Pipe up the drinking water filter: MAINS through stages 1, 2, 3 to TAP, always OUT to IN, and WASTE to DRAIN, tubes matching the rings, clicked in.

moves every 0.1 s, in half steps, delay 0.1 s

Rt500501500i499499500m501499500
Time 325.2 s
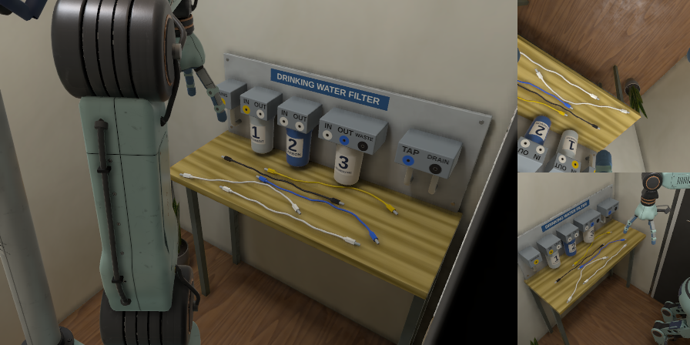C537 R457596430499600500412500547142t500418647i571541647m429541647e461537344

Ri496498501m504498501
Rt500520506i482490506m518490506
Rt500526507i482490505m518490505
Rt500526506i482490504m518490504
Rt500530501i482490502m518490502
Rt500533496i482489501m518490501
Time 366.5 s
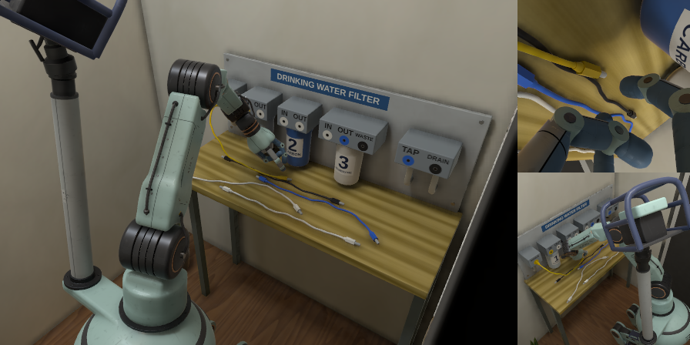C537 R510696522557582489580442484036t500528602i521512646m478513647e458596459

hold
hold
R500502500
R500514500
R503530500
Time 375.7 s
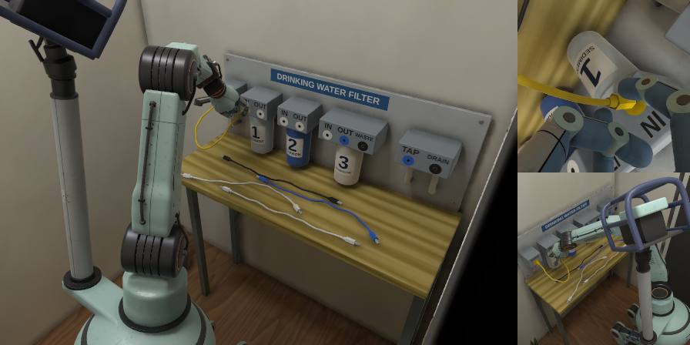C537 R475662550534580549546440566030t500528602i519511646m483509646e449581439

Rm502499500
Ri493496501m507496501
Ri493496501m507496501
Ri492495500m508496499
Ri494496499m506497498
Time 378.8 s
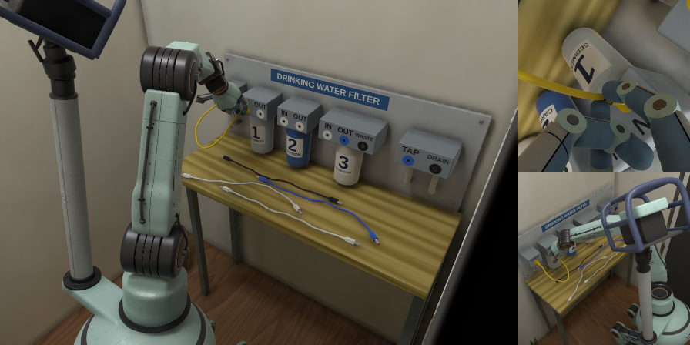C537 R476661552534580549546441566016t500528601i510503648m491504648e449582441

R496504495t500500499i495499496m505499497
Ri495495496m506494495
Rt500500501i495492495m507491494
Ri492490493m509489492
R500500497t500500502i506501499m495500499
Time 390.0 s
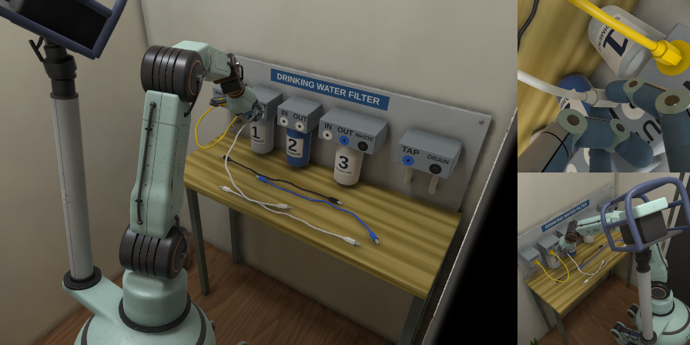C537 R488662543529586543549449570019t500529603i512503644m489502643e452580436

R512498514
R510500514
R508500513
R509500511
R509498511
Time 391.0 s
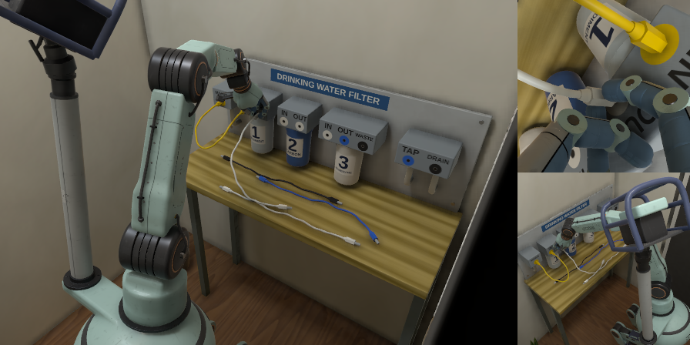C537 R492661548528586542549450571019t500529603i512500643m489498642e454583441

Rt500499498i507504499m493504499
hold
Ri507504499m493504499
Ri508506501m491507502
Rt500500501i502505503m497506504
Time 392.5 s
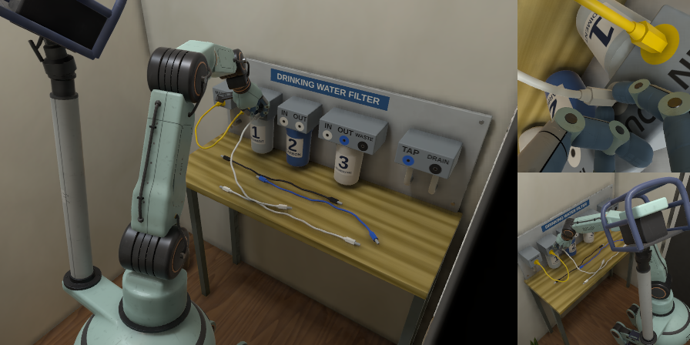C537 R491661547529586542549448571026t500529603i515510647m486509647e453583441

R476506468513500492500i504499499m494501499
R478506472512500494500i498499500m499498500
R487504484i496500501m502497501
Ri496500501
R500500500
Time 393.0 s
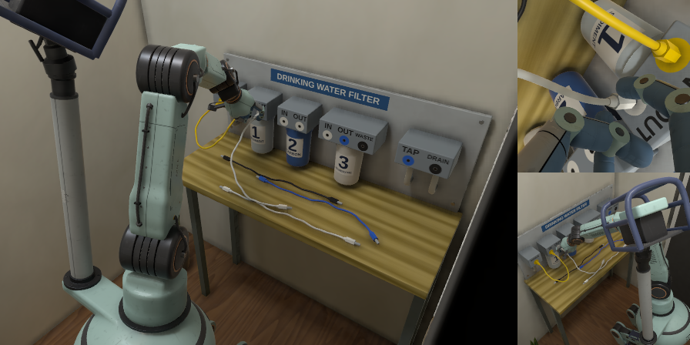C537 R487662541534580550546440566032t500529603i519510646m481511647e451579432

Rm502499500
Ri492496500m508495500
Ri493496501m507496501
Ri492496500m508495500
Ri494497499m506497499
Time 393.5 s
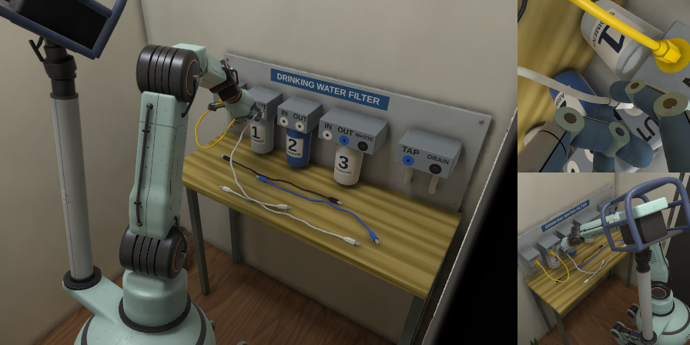C537 R487662542534580549546440566021t500529603i512507648m488507648e451579432

Rm508495497
Ri493496498m510494496
Ri490495497m513493494
Ri488495495m514493492
Ri485495492m515494491
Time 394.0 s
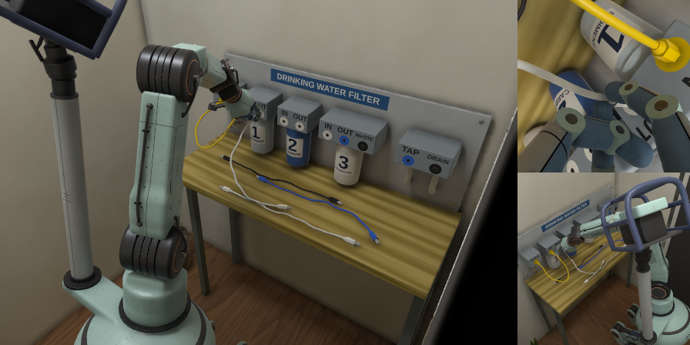C537 R487662542534580550546440566017t500529603i510504649m491504648e451579432

Ri485497492m515495492
Rt500499498m515497492
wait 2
R504498505
R510494514
R512494518
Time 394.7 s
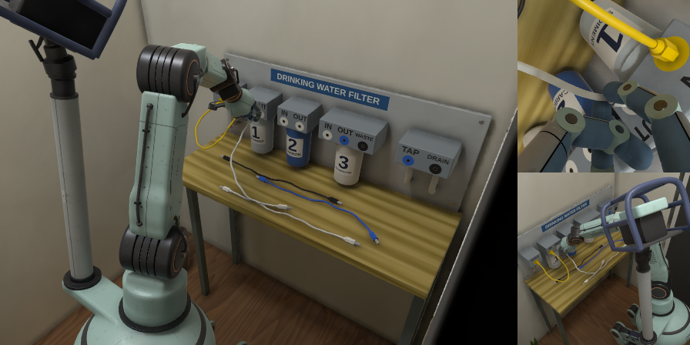C537 R487662542534580549546440566015t500528601i509502647m491502647e451579433

R513496519
R512498518t500501501i496509500m504510500
R512498518t500501502i496513501m503514502
R512498518t500500501i498515502m501515503
R511500515t500499498i498514502m501515503
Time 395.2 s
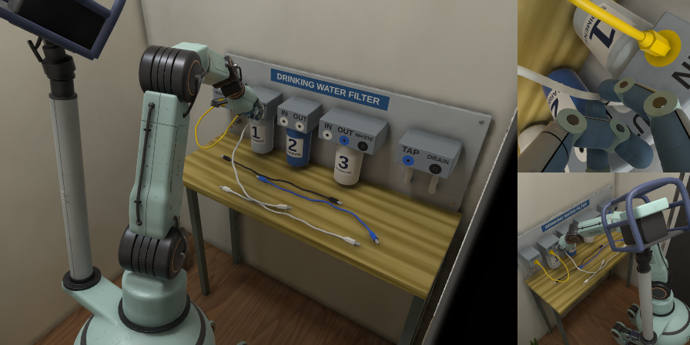C537 R489661545534581549546441566017t500529602i510498646m490497646e451580435

R502502504i498514502
R495504494i498514503m501515504
R491504489
R491502489i494501499m506503499
R495502494t500500501i490495496m509498496
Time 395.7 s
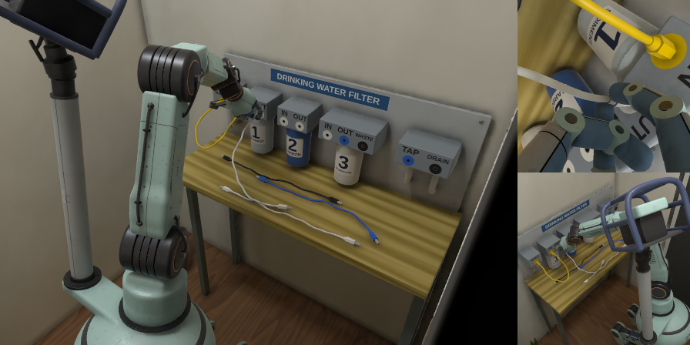C537 R488661543534580549546440566021t500528600i511509649m489508649e451579433

Rt500501501i488489493m512493493
Rt500501502i489491494m513493493
Ri490493495
Ri493496496m508497495
Ri507504500m493505500
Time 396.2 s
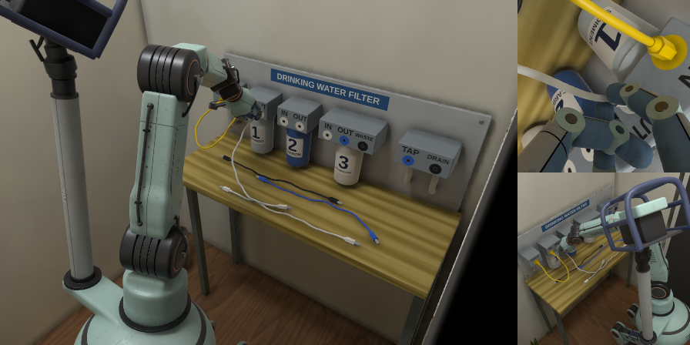C537 R488661542534580550546440566017t500528602i509506648m491506648e451579433

Rt500499498
Ri507504499m493505499
Ri508504499m492504499
Ri507503499
Ri505502500
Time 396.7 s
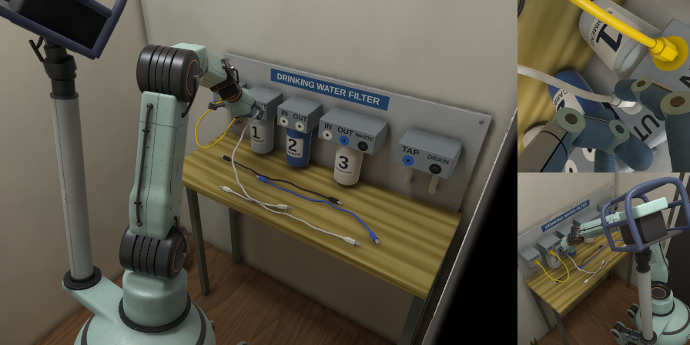C537 R487662542534580549546440566030t500528600i518511647m482512647e451579432

Rm498500500
Rt500501501
Rt500501502
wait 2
R495486482
R493476461500502500500
R503484436500514500500
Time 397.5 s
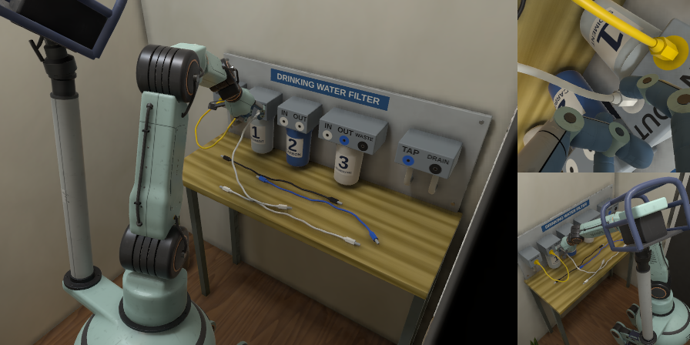C537 R487661541534580549546440566035t500529602i521512647m479512647e450578431

R516504421500526500500
R527524419499532502500
R535536422497534500500
R537544426497534500500
R538548429499534502500
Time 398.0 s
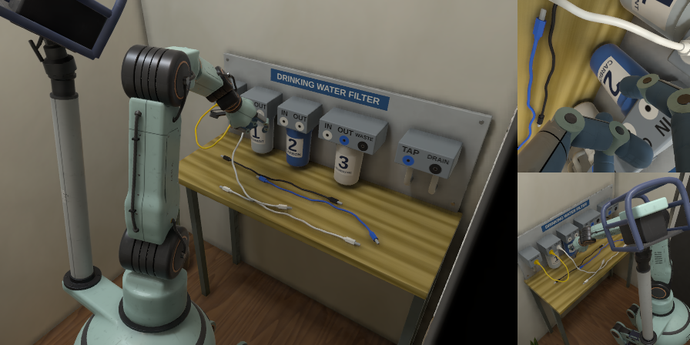C537 R492663520544580540560441554035t500529602i521512647m479512647e448575419

R535550429499534502500
R532552430497534500500
R528554432497534500500
R527556431499534502500
R527558431499534502500
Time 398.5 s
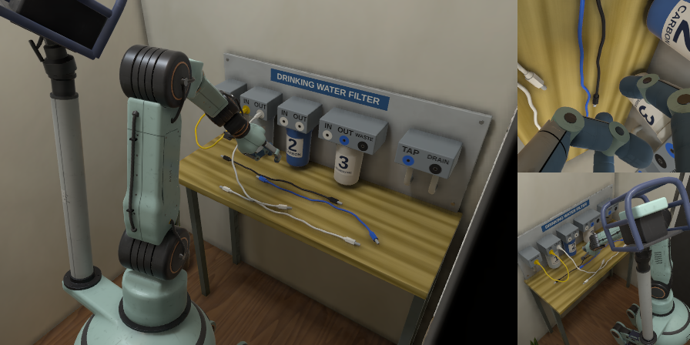C537 R502677500553581524574442533035t500528602i521512647m479512647e448575419

R526560435499534502500
R520558451499530502500
R514556463499526502500
R508542479500518500500
R504526491500510500500
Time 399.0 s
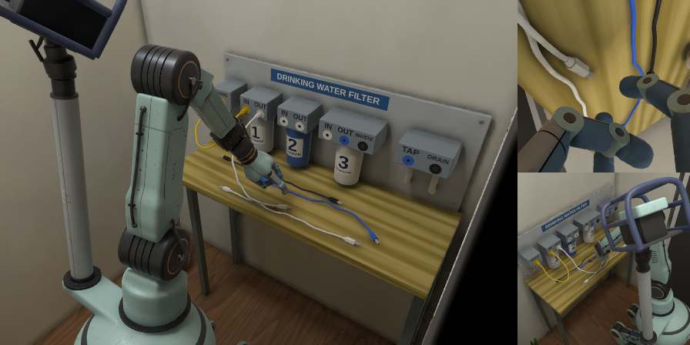C537 R508693485557582507582443510035t500529602i521512647m479512647e452577426

R501512498
hold
hold
hold
R500516500500502500500
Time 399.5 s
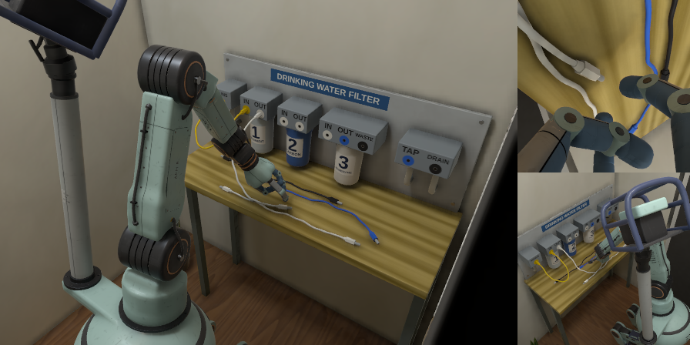C537 R509697483557582505582443506035t500529602i521512647m479512647e453578429

R499532502
R499542502
R499542502500502500500
R498534499
R498524499
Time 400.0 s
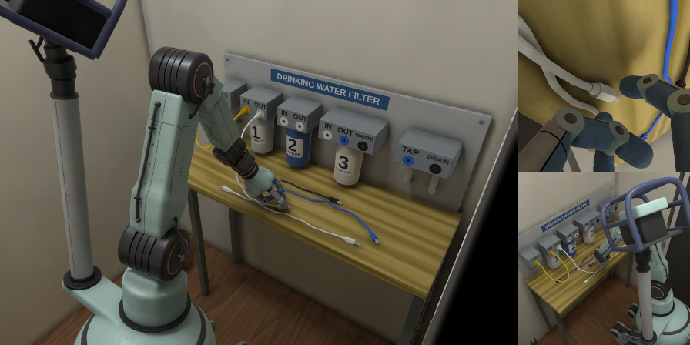C537 R508706484557582504582443505035t500529602i521512647m479512647e456581436

R500514500
R500504500
hold
hold
Ri492495499m508495500
Ri486492495m513492496
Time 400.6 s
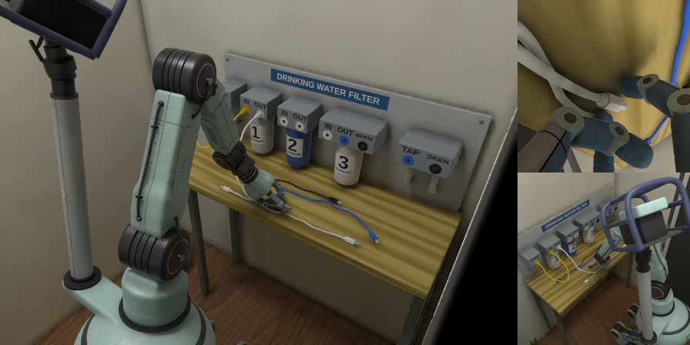C537 R508708484557582504582443505035t500528602i521512647m479512647e457583439

Ri486492494m514492494
Ri486492493m515492492
Ri485493491m515493491
Ri484494491m516494491
Ri485496491
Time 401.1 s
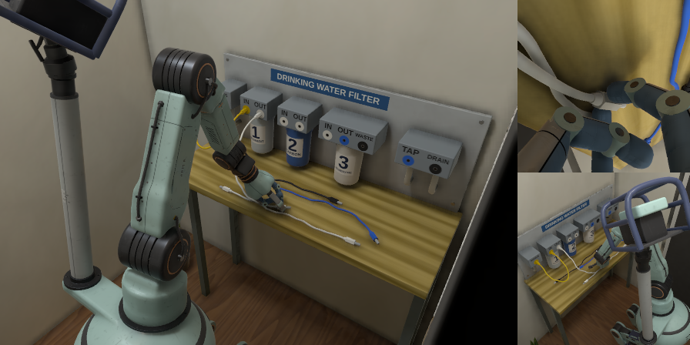C537 R508708484557582504582443505021t500529602i512504644m487505645e457583439

Ri485497492m516496491
Rt500500499
hold
hold
R499480504500492500500
R498458510500484500500
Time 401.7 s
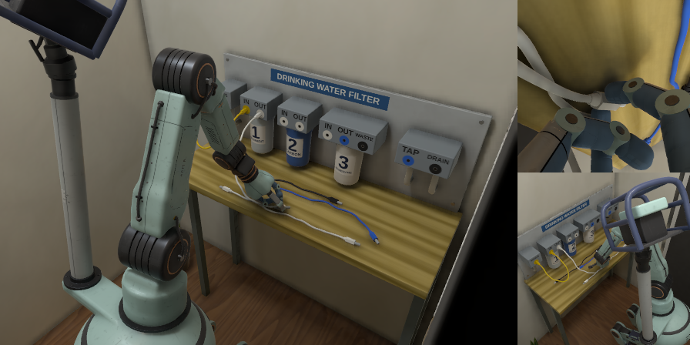C537 R508708484557582504582443505020t500529601i512503643m487505644e457583439

R493440524500476500500
R488434541498468499500
R484438555498464499500
R482442563500462500500
R483446566500462500500
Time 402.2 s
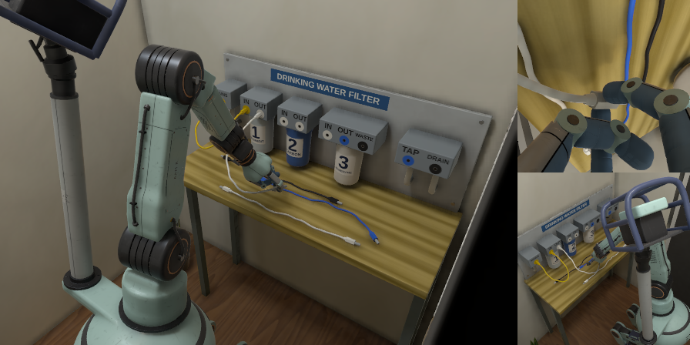C537 R506693492555582517578443525019t500529601i511501643m488504644e452577427

R483448566500462500500
R483448569500462500500
R483448569500464500500
R486450568500464500500
R490452566501464498500
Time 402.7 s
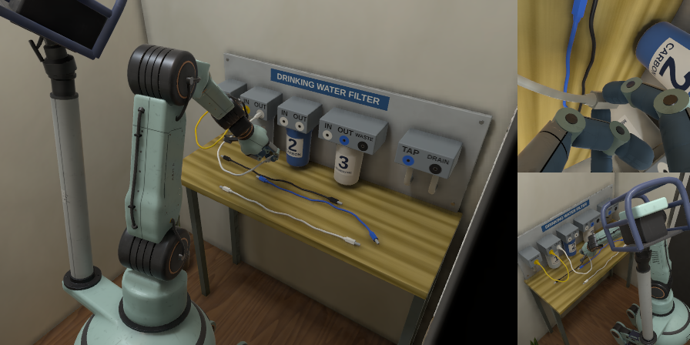C537 R501678512545582534565443551019t500529601i511501643m488504644e450576424

R499456560501466498500
R506466551500472500500
R511478537500480500500
R511488522500488500500
R506494509502492501500
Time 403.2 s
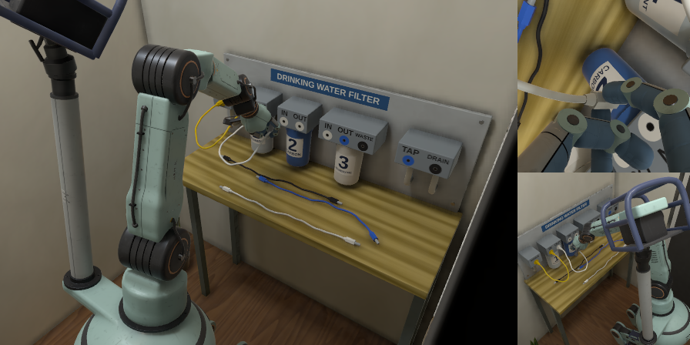C537 R500668527534582545548443566019t500529601i511501643m488504644e451577427

hold
R500500500501500498500
hold
hold
hold
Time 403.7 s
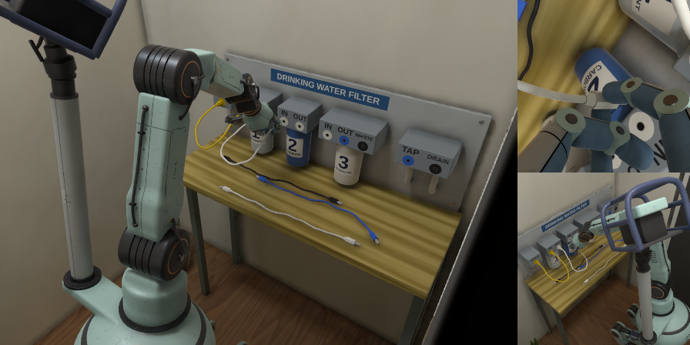C537 R501667528533582547546442567019t500529601i511501643m488504644e452577427

R510490500496502502500
R519480501492504504500
R522478503491506506500
R522478503493506507500
R518482505494504505500
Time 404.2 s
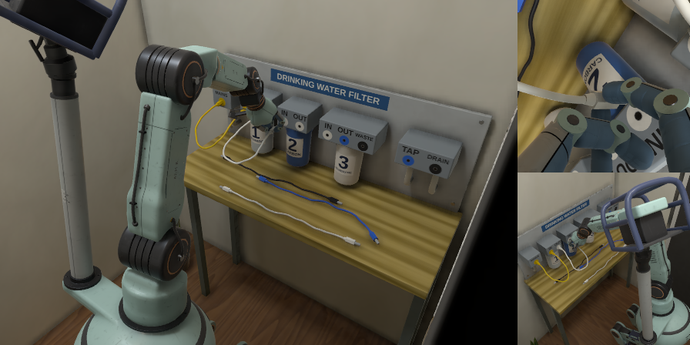C537 R504664528532585543550447569019t500529601i511501643m488504644e453578428

R515490506
R515494510
R512496514498500499500
R510500514
R508502513
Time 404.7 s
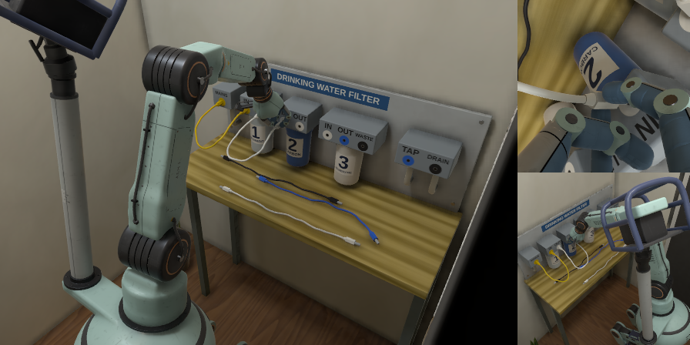C537 R508661531530587539552450570019t500529601i511501643m488504644e454579432

R504500508
hold
hold
hold
R504500505
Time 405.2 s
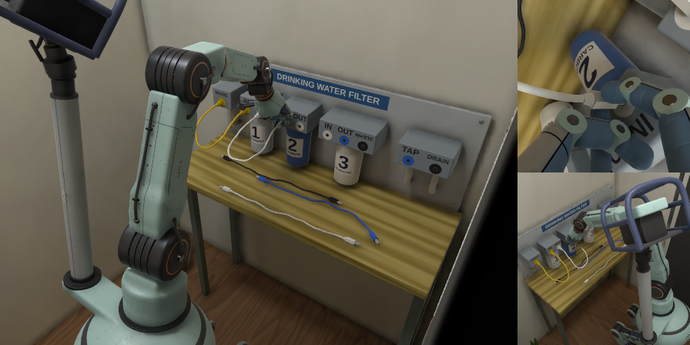C537 R509661532531587539552451570019t500529601i511500642m488503643e455580434

R508500510
R509500511
R508500510
hold
hold
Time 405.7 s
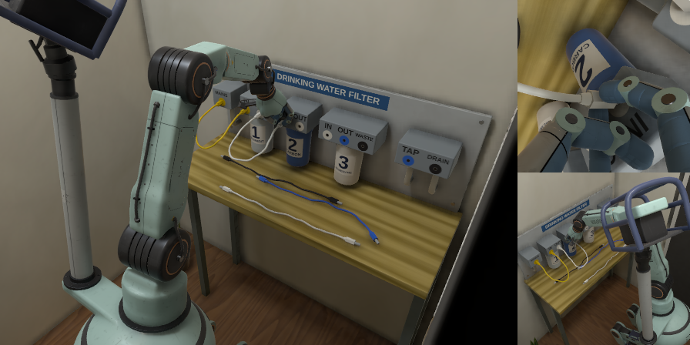C537 R510661534531587539552451570019t500529601i511498642m488502643e456581435

hold
hold
Rt500499498i505504500m497503499
Ri507504499m493504499
Rt500500499i507504499m493504499
Rt500500501i509506502m491506501
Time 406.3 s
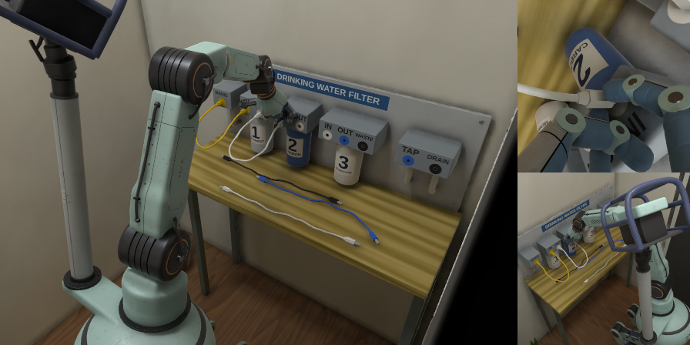C537 R511661535531587539552450570023t500528599i515501641m484504641e456581435

Ri504507504m498504503
Rt500500502i499505504m503503503
Ri496503503
Ri497501502m508500502
Rt500500501m510500501
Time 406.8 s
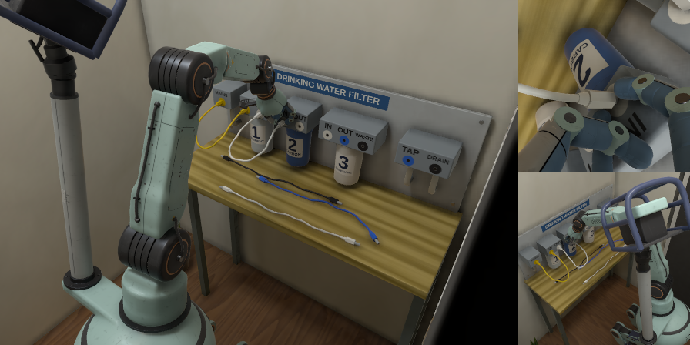C537 R511661534531587539552450570029t500528602i518508645m482509645e456581435

Ri499502502m509500501
Ri499503502m504501501
Ri499504502m498501501
Ri499505501m493502500
R496502495504500498500i500506499m491501499
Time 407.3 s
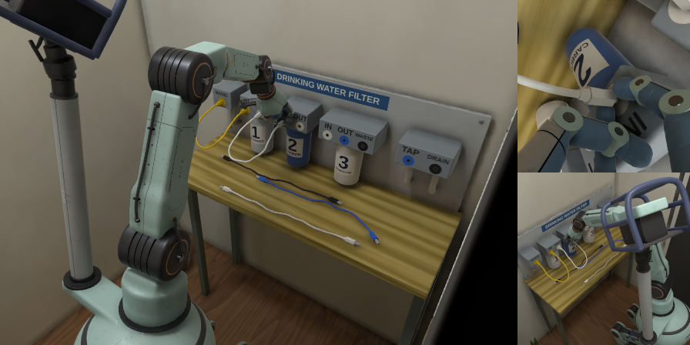C537 R510661534531587539552450570025t500528603i517508647m487509647e456581435

R487506481511496495500i501506498m490500499
R479506471513494492500i503505498m497500499
R479504468513494492500i501499500m502500500
R484504477509496494500i500496501m504500501
hold
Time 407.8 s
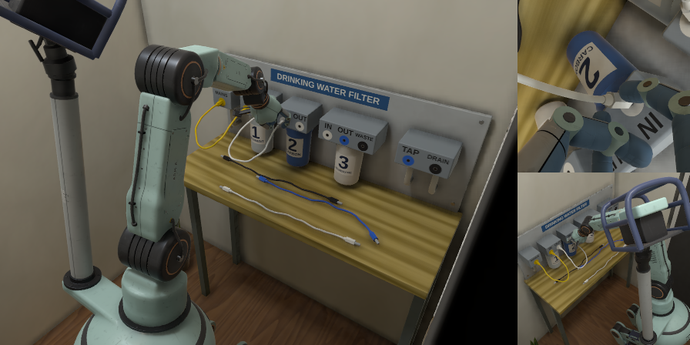C537 R507662529534581548546441566032t500528603i518513646m481509646e452577427

R498502499m502500500
R500500500
hold
Ri493496501m508496501
hold
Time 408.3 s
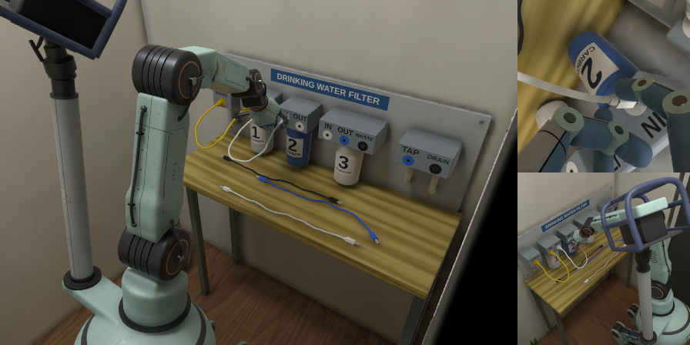C537 R506662528534580549546440566028t500528603i517510647m483509647e452577426

Ri492496500m508496500
Ri494497499m505497499
Ri495497499m506496498
Ri493496497m509495496
Ri490494496m512494494
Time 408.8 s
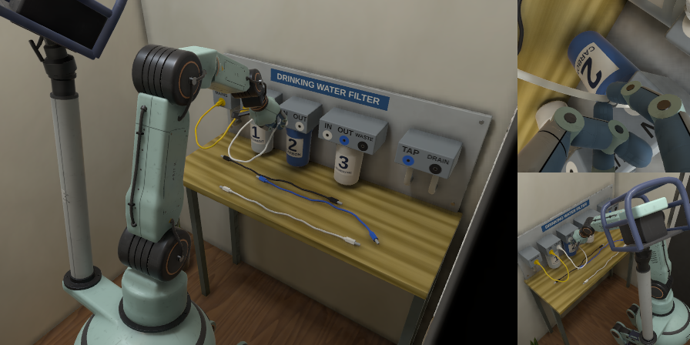C537 R506662528534580549546440566017t500528603i510505648m490505648e452577426

Ri488494494m514494493
Ri485494493m515495492
Ri484494491m516496491
Rt500500498i483495491m516497491
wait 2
R504498505
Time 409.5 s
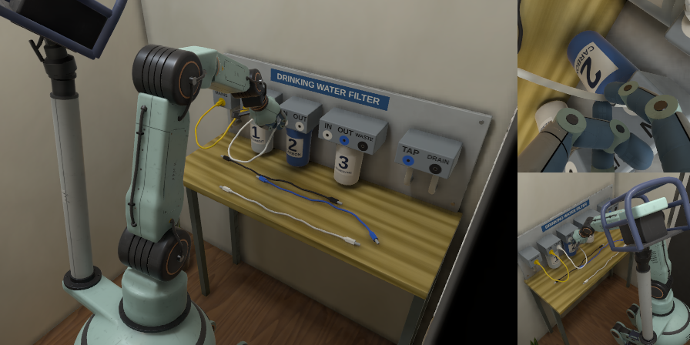C537 R506662528534580549546440566016t500528601i509504648m491504648e452577426

R511494512
R513494516
R512498518t500500501i498505500m503505500
R512498518t500500502i496512500m505511501
R513496519i497514501m504513502
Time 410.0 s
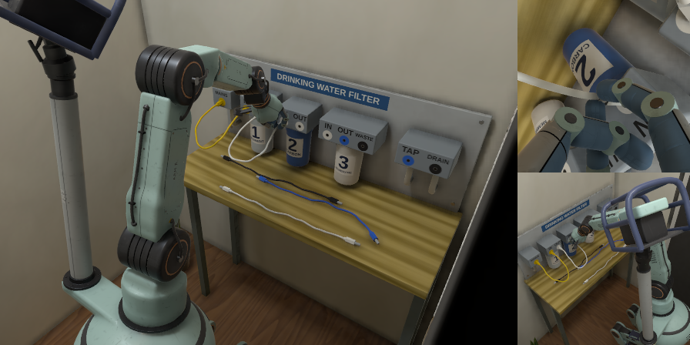C537 R508661530534581548546441567016t500528601i509496645m490496645e453578428

R513498519i498515502m503514503
Rt500500498i497514502m503514503
R502504504t500500497i496514502m502515503
R495506494
R492506490503500500500
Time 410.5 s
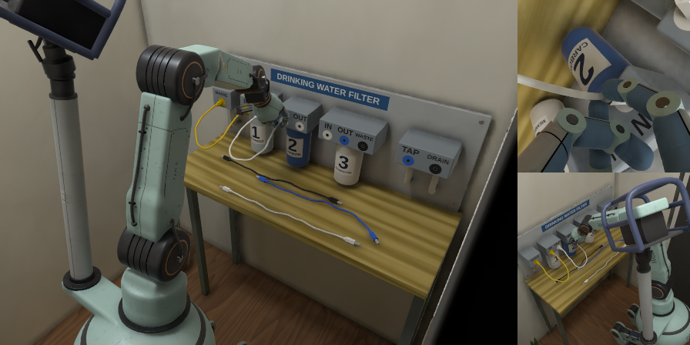C537 R508661530534581548546441566016t500528600i511502647m491501647e453578428

R491504489t500500501i495500499m503501499
R495502494i491494496m506497496
Rt500500502i488489494m508492494
Ri489491494m510490493
Rm513489491
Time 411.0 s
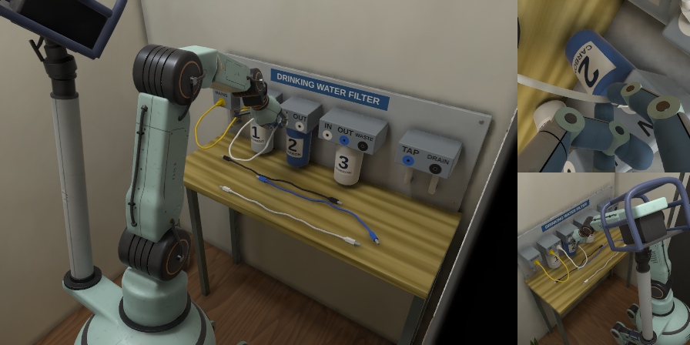C537 R507662529534580549546440566017t500528601i509506648m490505648e452577426

Rm514490491
Rt500500498i507504499m492503499
Ri507505500m492504500
Ri506506499m493504499
Ri508506500m492506501
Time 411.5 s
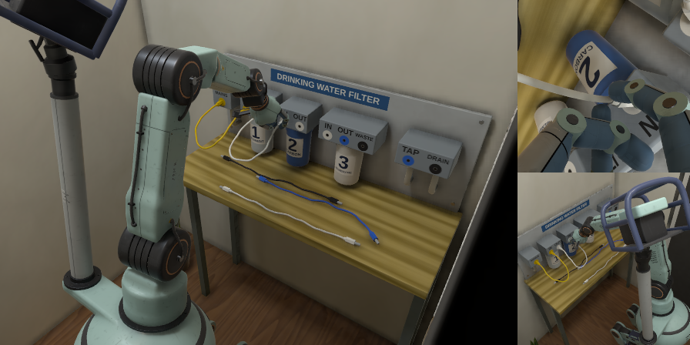C537 R507662528534580549546440566024t500528600i514507647m485506646e452577426

Ri507504500m494506501
Rt500500501
Rt500500502i503501500m498502500
Rt500500502
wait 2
R492480487
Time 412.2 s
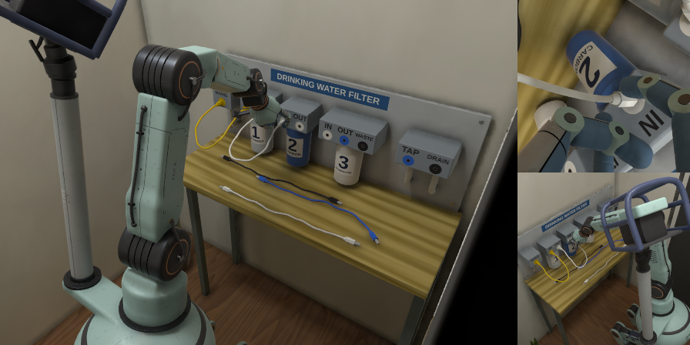C537 R507662528534580549546440566036t500528602i521512647m479512647e452577426

R488458472500504500500
R498448457500516500500
R514450452500530500500
R536472449499536502500
R550498447497536500500
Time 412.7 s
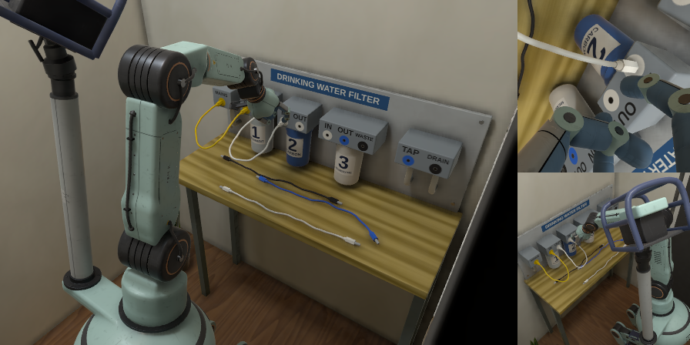C537 R507652520540580545553440560036t500528602i521512647m478512647e448574417

R554516447497536500500
R551522448500538500500
R548526448500538500500
R547528450498536499500
R546530452498536499500
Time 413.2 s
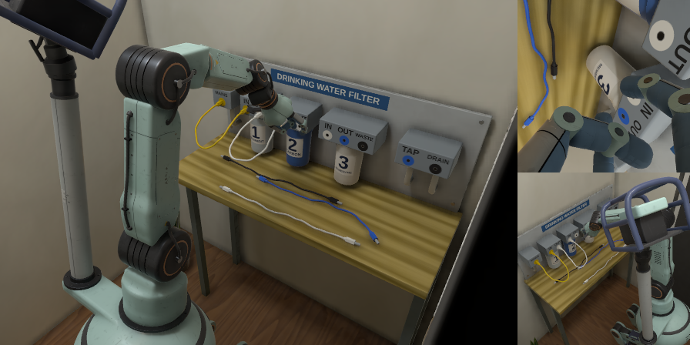C537 R521655505552581528571441538036t500528602i521512647m478512647e448574417

R545528453500536500500
R546530452500538500500
R547532455499536502500
R547532455499536502500
R547532455500536500500
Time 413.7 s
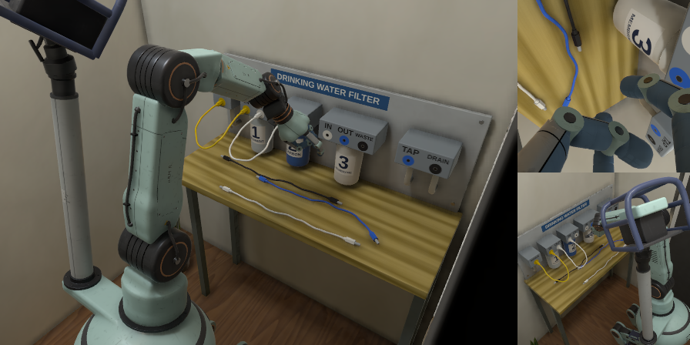C537 R534663491558581509580442512036t500528602i521512647m478512647e451576422

R547532455500536500500
R547532455498538499500
R545532456498538499500
R545532456500536500500
R547532457500536500500
